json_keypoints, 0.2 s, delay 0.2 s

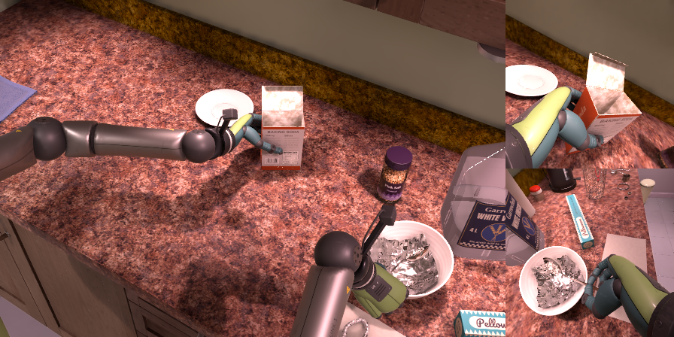R 734 -251 106, 44 44 -78, 30 -89 -33, 0, tips 19 38 106, 19 51 108, 6 45 62, -10 43 56, -22 42 51. L 811 203 74, 76 -46 -47, -53 -85 -2, 51, tips 15 -7 124, 21 -72 125, 4 -72 125, -13 -72 122, -27 -72 109. Camera 199 -604 1023, 39 57 -72, 84 -55 1
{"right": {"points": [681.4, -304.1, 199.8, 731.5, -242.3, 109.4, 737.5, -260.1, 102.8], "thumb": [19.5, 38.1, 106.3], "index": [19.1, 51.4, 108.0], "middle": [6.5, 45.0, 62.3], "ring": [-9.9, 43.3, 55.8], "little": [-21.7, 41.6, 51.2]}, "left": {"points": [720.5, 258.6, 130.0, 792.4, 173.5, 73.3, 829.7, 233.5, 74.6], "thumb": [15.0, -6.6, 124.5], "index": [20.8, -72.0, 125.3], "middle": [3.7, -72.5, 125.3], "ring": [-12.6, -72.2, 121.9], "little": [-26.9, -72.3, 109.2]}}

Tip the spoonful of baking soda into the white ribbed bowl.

{"right": {"points": [681.8, -280.6, 210.3, 731.5, -247.2, 105.8, 737.5, -266.2, 104.5], "thumb": [20.8, 48.4, 100.4], "index": [21.4, 42.1, 101.3], "middle": [6.5, 45.1, 62.2], "ring": [-10.0, 42.7, 56.1], "little": [-21.1, 40.8, 51.7]}, "left": {"points": [720.5, 258.8, 130.0, 796.3, 179.9, 73.4, 825.8, 227.2, 74.4], "thumb": [15.8, -32.5, 121.5], "index": [20.4, -58.7, 122.3], "middle": [3.9, -67.3, 124.2], "ring": [-12.1, -69.2, 121.1], "little": [-27.3, -71.7, 109.2]}}
